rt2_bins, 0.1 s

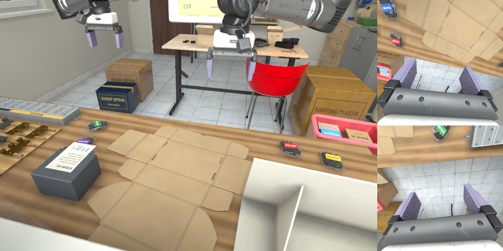R 348 -329 292, 0 0 -100, 0 -100 0, 94. L 568 125 281, 0 0 -100, 0 -100 0, 94. Base. Camera 1151 102 480, -83 -12 -54, -15 99 1

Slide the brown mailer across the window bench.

0 128 128 119 128 128 128 0 128 128 119 128 128 128 0 128 128 128
